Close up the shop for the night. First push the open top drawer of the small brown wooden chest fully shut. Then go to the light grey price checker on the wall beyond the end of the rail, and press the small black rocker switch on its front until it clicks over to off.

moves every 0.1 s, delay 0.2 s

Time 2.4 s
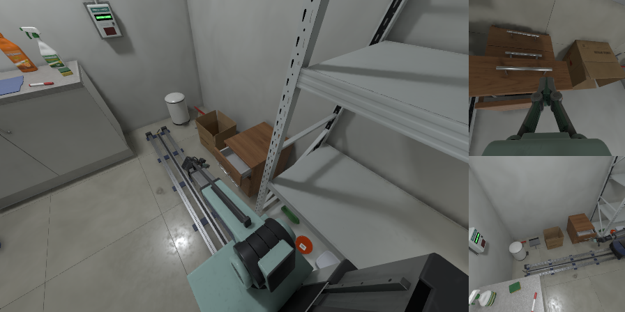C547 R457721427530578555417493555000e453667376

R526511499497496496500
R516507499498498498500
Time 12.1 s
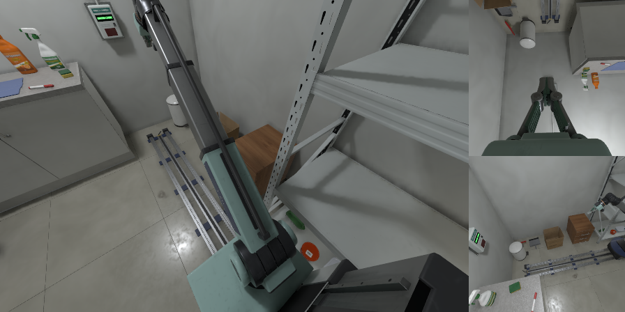C547 R403544466456567560419500441000e437519416

B546500501
B550499500
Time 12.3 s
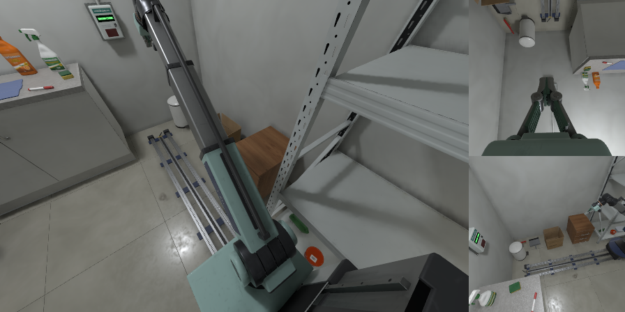C547 R403544466456567560419500441000e437519416

B553499501
B557500501
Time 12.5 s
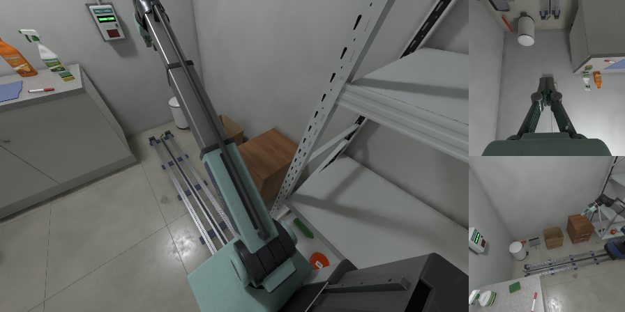C547 R403544466456567560419500441000e437519417

B560500501
B563500501
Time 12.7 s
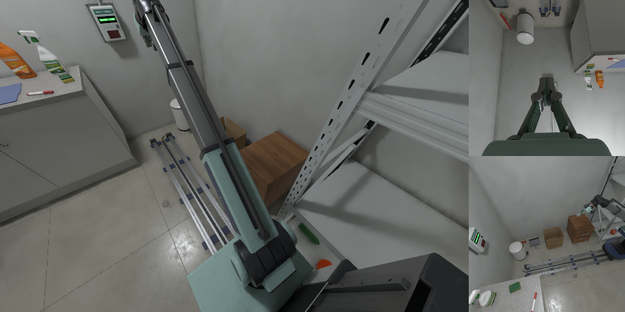C547 R403544466456567560419500441000e436519417

B565500501
B567499501
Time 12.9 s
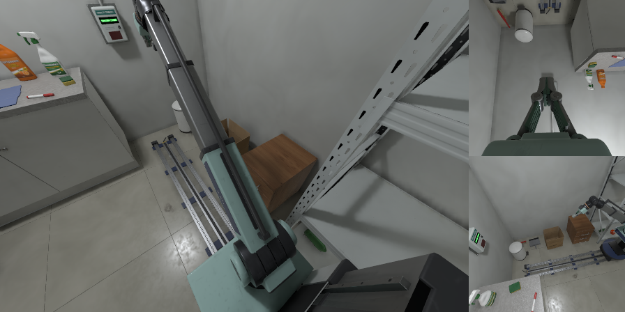C547 R403544466456567560419500441000e436520417

R500500500 B569499501
B570499501
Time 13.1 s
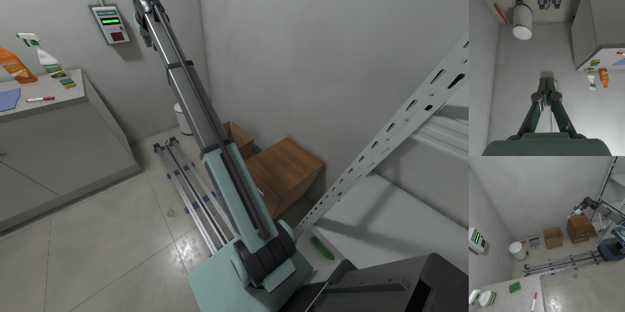C547 R403544466456567560419500441000e436519417

B572499501
B573500501
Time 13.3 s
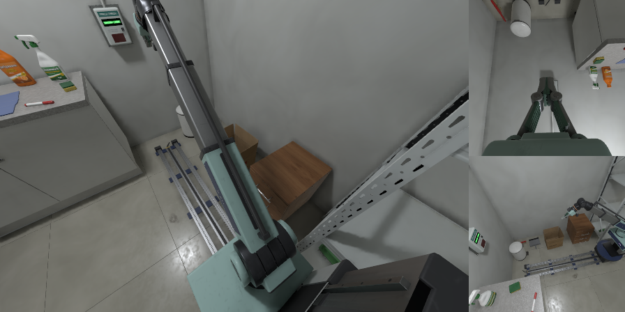C547 R403544466456567560419500441000e436519417

B573499501
B573499501
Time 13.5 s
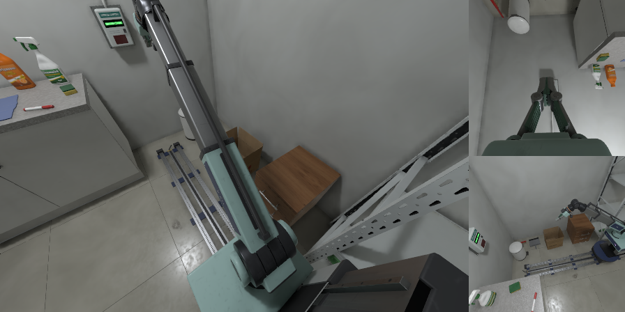C547 R403544466456567560419500441000e436519417

B574499501
B574499501
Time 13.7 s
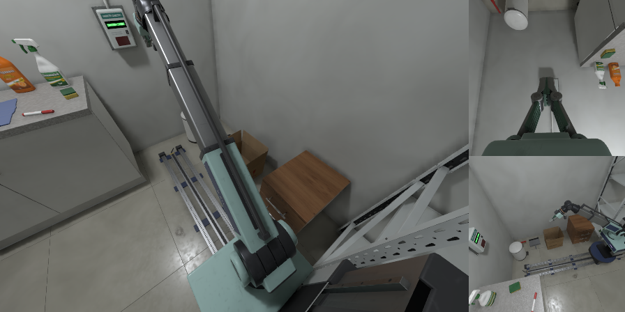C547 R403544466456567560419500441000e436519417

B573499501
B572498501
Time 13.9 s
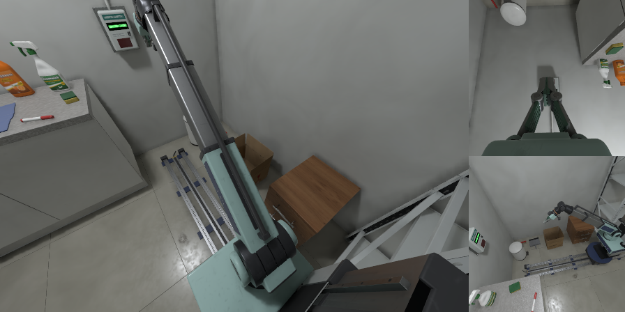C547 R403544466456567560419500441000e436519417

B571499501
B569499501
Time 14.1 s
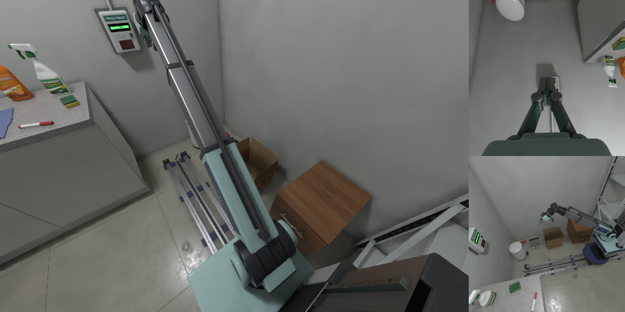C547 R403544466456567560419500441000e436519417

B567499501
B565499501
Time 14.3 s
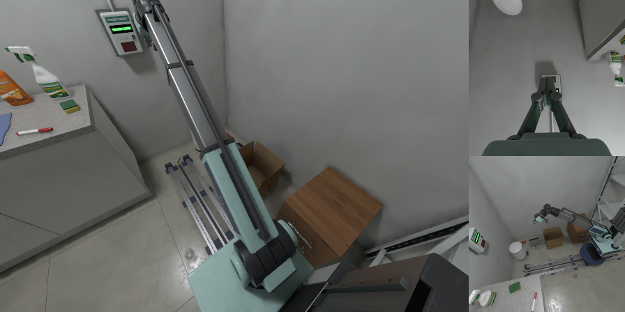C547 R403544466456567560419500441000e436519417

B563498501
B560499500
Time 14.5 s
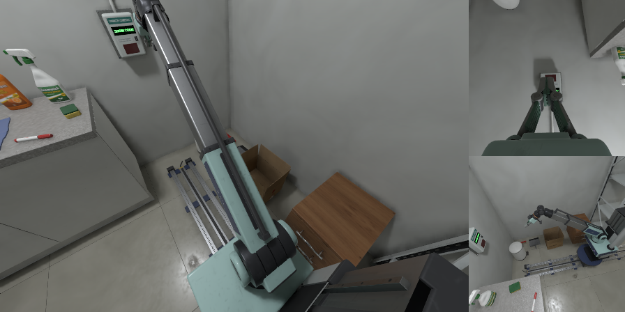C547 R403544466456567560419500441000e436519417

B557499500
B554499501
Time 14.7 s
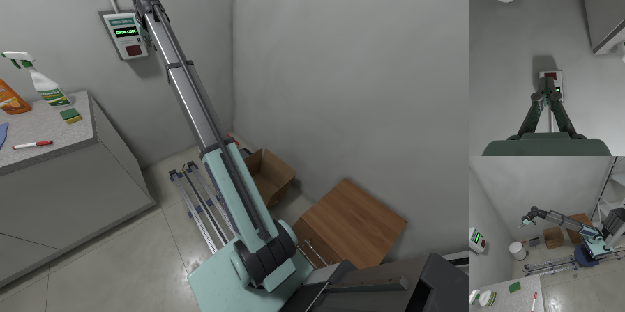C547 R403544466456567560419500441000e436519416

B551499501
B547498501
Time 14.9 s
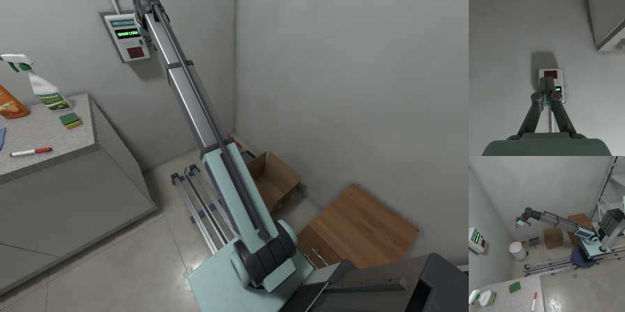C547 R403544466456567560419500441000e437519416

B543499501
B539500500
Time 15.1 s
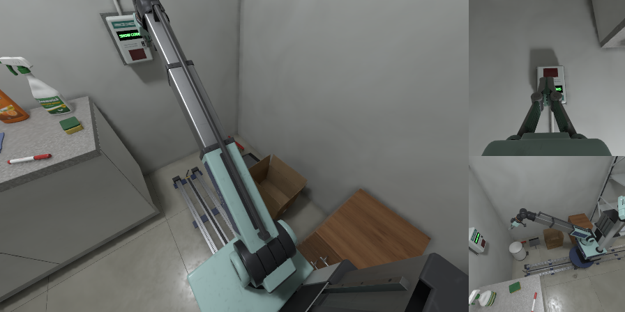C547 R403544466456567560419500441000e437519416

B535499500
B531499500
